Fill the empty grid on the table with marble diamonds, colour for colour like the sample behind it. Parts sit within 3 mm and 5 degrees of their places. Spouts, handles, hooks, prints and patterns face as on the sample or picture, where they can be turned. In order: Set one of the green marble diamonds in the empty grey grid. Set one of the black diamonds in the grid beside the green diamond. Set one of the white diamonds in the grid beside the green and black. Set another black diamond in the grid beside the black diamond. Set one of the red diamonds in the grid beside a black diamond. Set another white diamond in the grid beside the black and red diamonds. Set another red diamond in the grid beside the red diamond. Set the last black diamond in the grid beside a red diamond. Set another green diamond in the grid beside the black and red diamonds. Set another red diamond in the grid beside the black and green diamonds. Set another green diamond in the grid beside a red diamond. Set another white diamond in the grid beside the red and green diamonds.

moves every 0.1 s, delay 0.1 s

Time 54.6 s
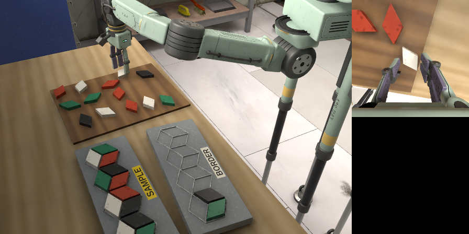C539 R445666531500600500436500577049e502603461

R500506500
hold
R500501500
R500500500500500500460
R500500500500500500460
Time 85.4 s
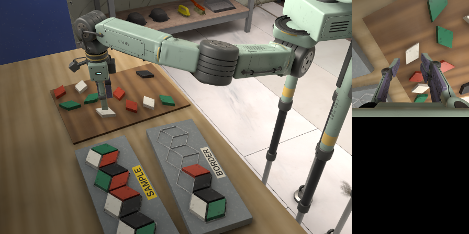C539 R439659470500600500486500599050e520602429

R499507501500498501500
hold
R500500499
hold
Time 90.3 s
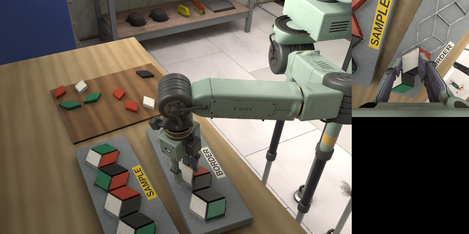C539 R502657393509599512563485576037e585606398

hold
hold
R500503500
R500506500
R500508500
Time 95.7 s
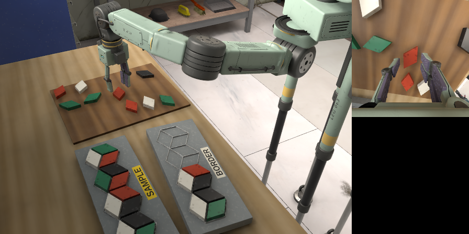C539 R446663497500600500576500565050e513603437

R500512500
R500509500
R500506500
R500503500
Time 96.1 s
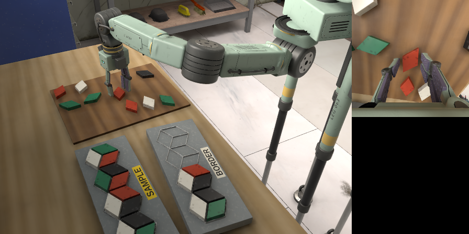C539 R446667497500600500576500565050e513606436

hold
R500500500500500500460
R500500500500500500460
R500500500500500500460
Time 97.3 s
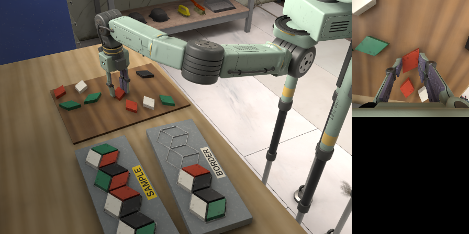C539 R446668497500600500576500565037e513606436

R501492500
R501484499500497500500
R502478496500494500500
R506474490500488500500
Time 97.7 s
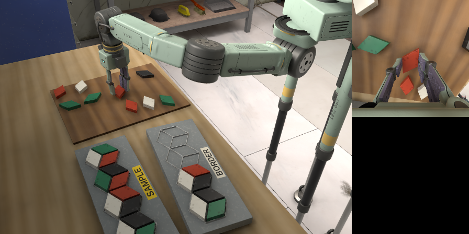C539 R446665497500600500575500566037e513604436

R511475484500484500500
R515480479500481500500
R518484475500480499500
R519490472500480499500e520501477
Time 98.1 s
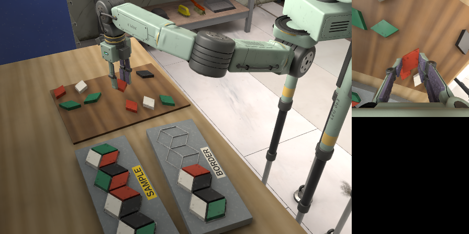C539 R450655491499600500559500580037e519598432

R520492471500480499500e521506475
R520496471500479499500e523503476
R520497471500479500500
R521498471500480500500
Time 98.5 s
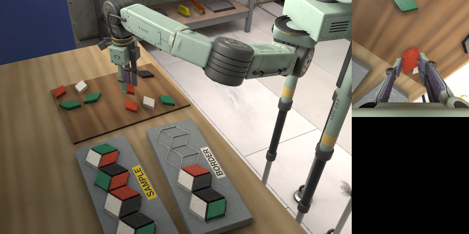C539 R458652480500600500534500594037e528598422

R521499470500480499500
R520500470500480499500e527500482
R520500470499480499500e525510480
R521500470500480500500e526510481
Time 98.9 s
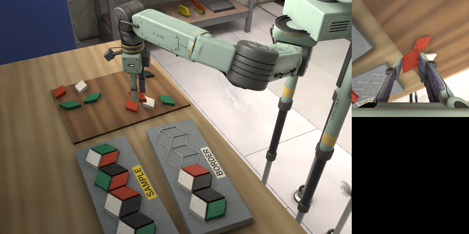C539 R467651467500600500505500600037e540596414

R521500470500479500500e529502484
R521500471500480499500e530497487
R521499471500480499500e530497489
R520500470500479500500
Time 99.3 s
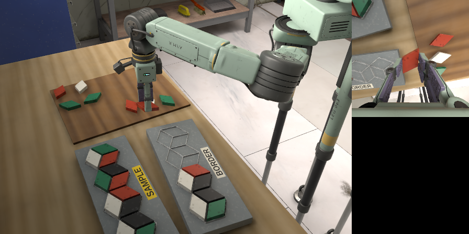C539 R475651455500600500476500597037e552598407

R520500471499480500500
R520500471500480499500
R521500471500480499500
R520500471500480500500
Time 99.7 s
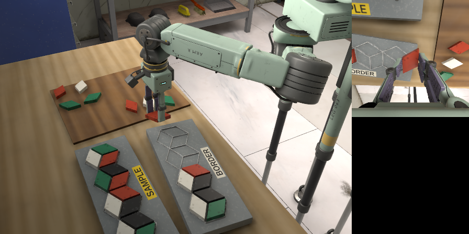C539 R484651443500600500449500586037e565597404

R521500470500479500500
R521500470500479500500
R520501470500480499500
R520502471499480499500
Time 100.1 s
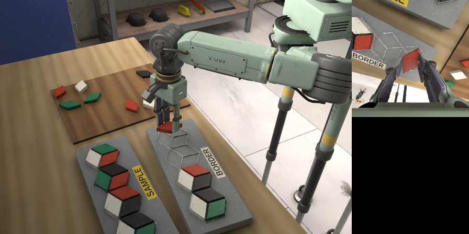C539 R493652431499600501426499567037e579596402

R520504471499480500500e526502499
R520506472500480500500e525516494
R518508475500480500500e521519494
R514511479500481499500
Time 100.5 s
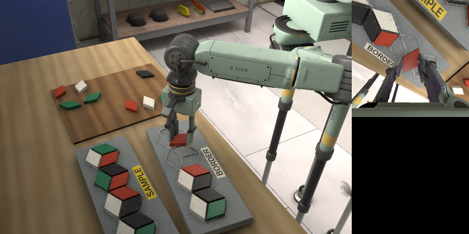C539 R501653419500600500410500544037e590598401

R511512484500484499500
R506511491500488500500
R503508496499491500500
R501504499499496500500
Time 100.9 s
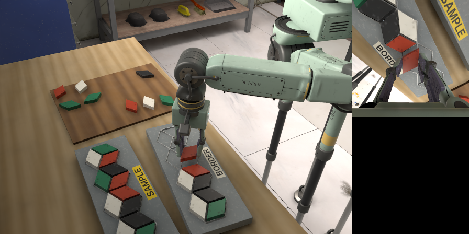C539 R506658412500600500402500521037e595601400

hold
hold
hold
R499503500
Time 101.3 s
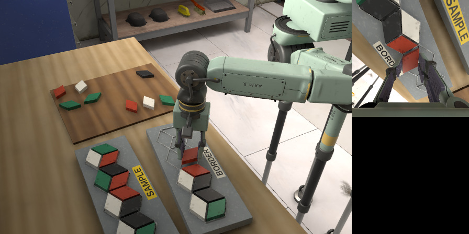C539 R506659412500600500402500518037e595601400

R499506500
R500508500
R500508501500499500500
R500507500
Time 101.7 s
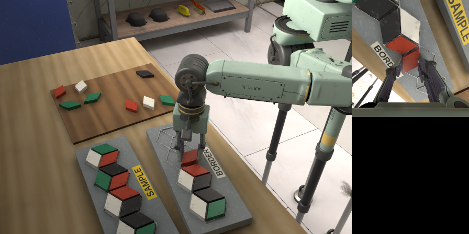C539 R506661412500600500402500518037e595602400

R500505500
R500503500
R500502500
hold
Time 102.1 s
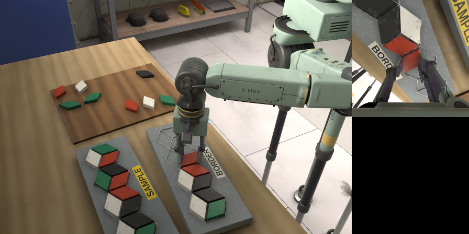C539 R506663412500600500401500517037e595603400

hold
R500501500500500500513
hold
hold
hold
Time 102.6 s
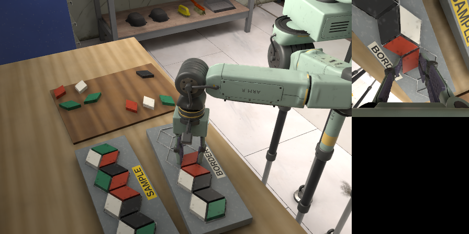C539 R506664412500600500401500517044e595603400

hold
hold
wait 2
R500495500500503500500
R500490501500507500500
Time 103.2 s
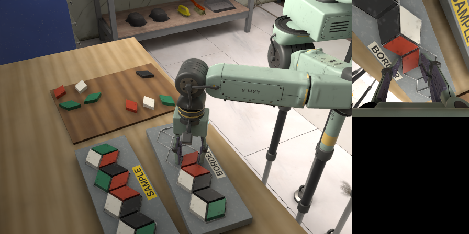C539 R506663412500600500402500517050e595603400

R499483506500512500500
R496478513500516500500
R492479524500519500500
R488483533500521500500
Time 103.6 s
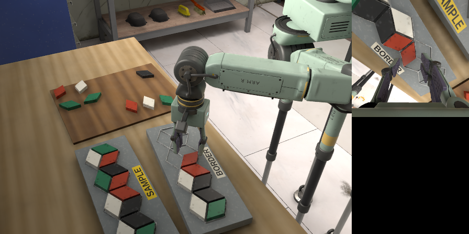C539 R505656415500600500406500535050e594601400

R487489539500521500500
R487493541500520500500
R486496543501521500500
R486498542501520500500
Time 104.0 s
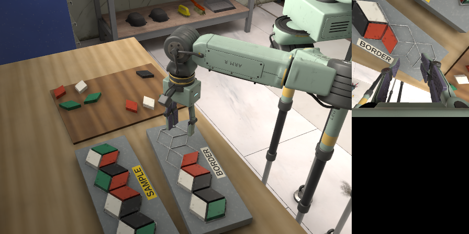C539 R499652432500600499421500561050e585599401

R486499542500521500500e466502502
R486499542500521500500
R486500542501520500500
R486501543501520500500
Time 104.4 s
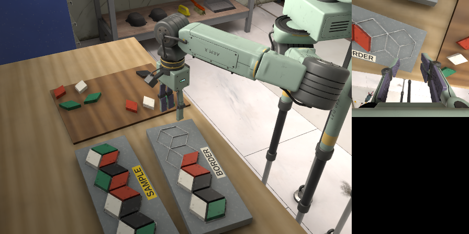C539 R493651449500600500442500582050e572599401

R486500543500520500500
R486500542500521500500
R486500542500521500500
R486500542501521500500
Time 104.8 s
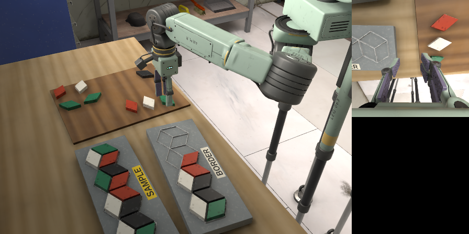C539 R488651466500600500468501595050e556598406

R485500543501520500500
R485500542500520501500
R486500541500520501500
R487500542501521500500
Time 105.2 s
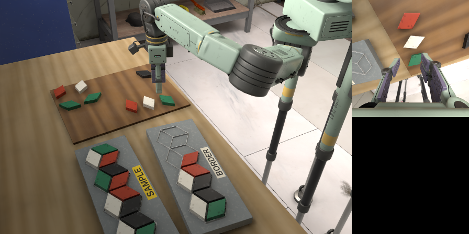C539 R482651484500600499497501600050e540598413

R486500543501521500500
R486500542500520500500e466506527
R486500542500520501500
R486502542500520501500
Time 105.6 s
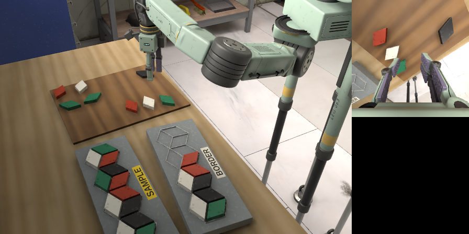C539 R476651501501600500527500596050e526599424

R486504542501520500500
R487506541501521500500
R488509538500520501500
R489512535500520501500
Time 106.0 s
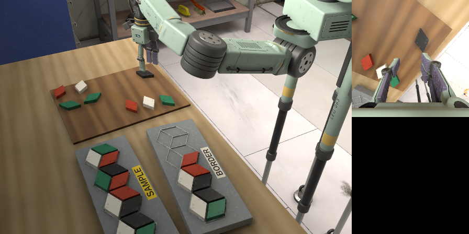C539 R470653519501600500554500584050e513602438

R491517527500518500500
R493520519501517500500
R496516510501513501500
R499511504501508501500
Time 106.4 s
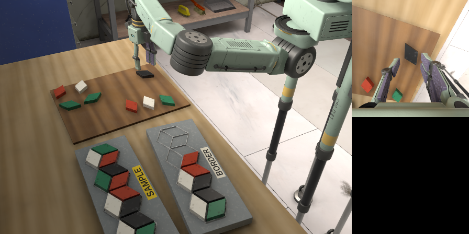C539 R466660529500600500573500568050e506606448

R500506501500504500500
R500502500500501500500
hold
hold
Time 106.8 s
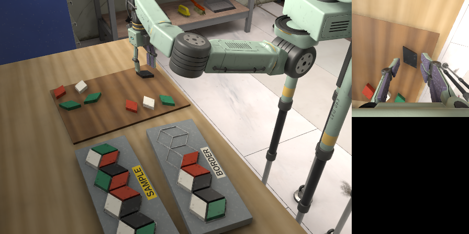C539 R466662529500600500577500564050e505608448

R500504500
R500509500
R500512500
R500512500
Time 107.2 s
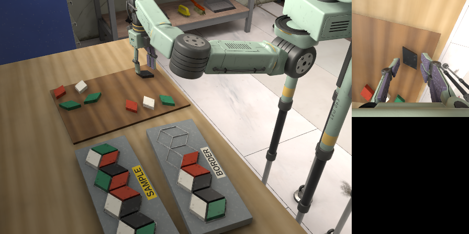C539 R466664529500600500577500564050e505609448

R500510500
R500506500
hold
R500501500
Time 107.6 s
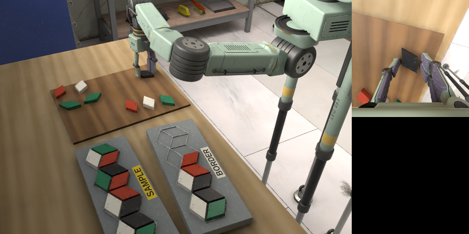C539 R466668529500600500577500564050e505611448

R500500500500500500460
R500500500500500500460
R500500500500500500460
R500500500500500500460
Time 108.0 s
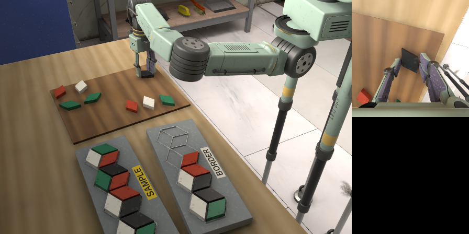C539 R466668529500600500577500564040e505611448

R500500500500500500462
hold
hold
hold
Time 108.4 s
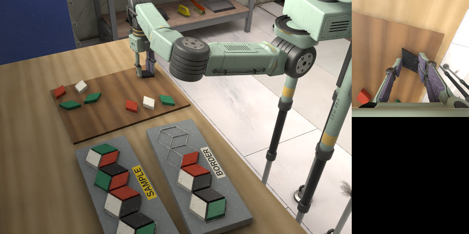C539 R466668529500600500577500564037e505611448

hold
hold
R500494500
R500487499
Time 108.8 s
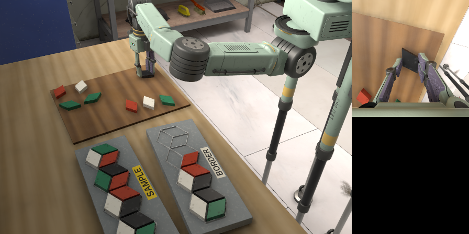C539 R466668529500600500577500564037e505611448

R502476494500499500500
R504470487500498500500
R509469473500498500500
R513475461500498500500
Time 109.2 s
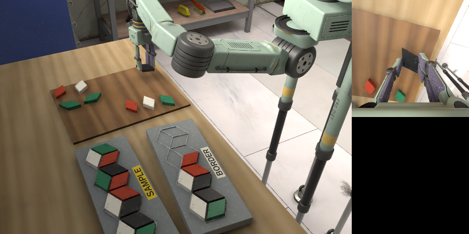C539 R468658526500600500575500566037e507606446

R516483451500498500500e527497460
R517489447500498499500
R518495445500498499500
R518498446499497499500
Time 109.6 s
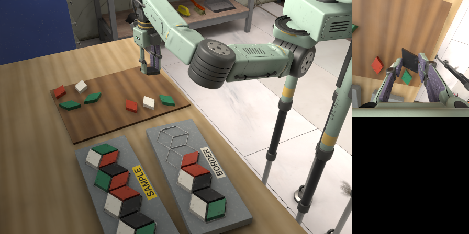C539 R474651506499600501574500568037e518604431

R518500446
R518501445500498499500
R518501446500498499500
R518500445e549494472
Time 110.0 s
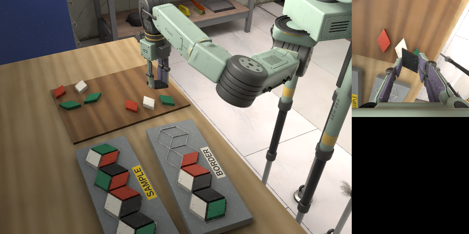C539 R482651484500600501571500570037e534606415

R518499446499498500500e551491476
R518500445499497500500
R517500446
R517500446500498499500e547500486
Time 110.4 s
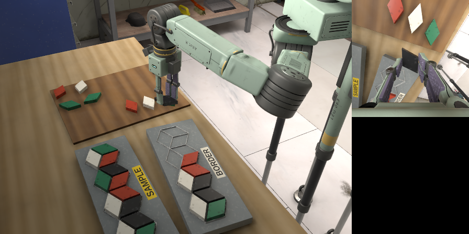C539 R489651461499600500569500572037e555606404

R517500447500498499500e549493490
R518501447500498500500e546496493
R517504449499498500500e540506493
R516507452499498500500
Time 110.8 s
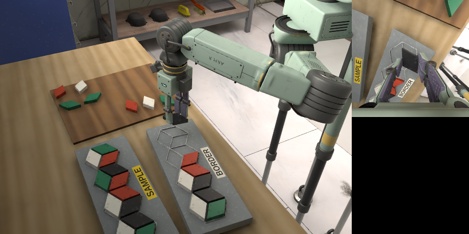C539 R497652439500600501567500574037e574606399

R513510459499498500500
R510513468500498500500
R506513481
R503512490
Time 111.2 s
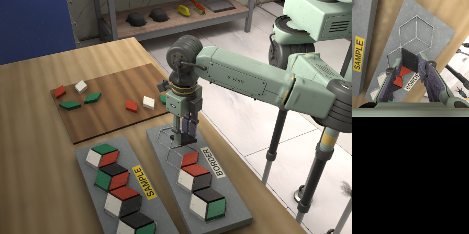C539 R502656423500600501565500576037e586610397

R501507497499499500500
hold
hold
hold
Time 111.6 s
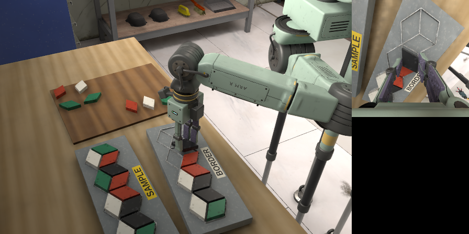C539 R502659422500600500564500577037e588612397

R500503500
R500506500
R500508500
R500508500
R500507500
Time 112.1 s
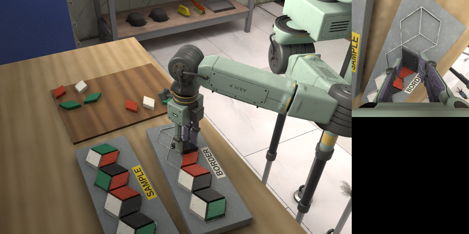C539 R502661422500600500564500576037e588613397

R500505500
R500503500
R500502500
hold
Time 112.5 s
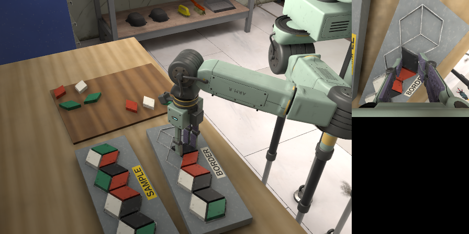C539 R502663422500600500564500577037e588614396

hold
R500501500500500500513
hold
hold
hold
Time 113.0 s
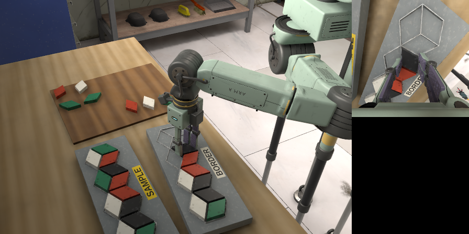C539 R502663422500600500564500577041e588614396

hold
hold
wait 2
R500494500500499500500
R499487502500497500500
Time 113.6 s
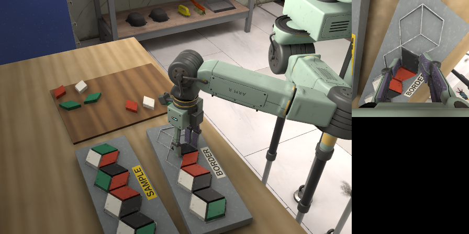C539 R502663422500600500564500577050e588615396

R498479510500495500500
R496476521500493500500
R492479535500492500500
R490485546500491500500
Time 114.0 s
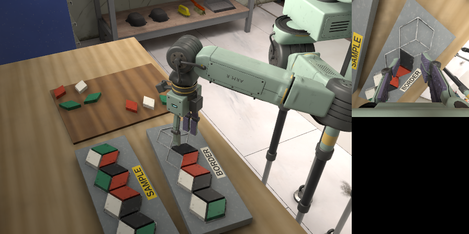C539 R501655428500600500558500582050e586610397

R489491552500491500500
R489494554500492500500
R488497556501491500500
R488500555501491500500
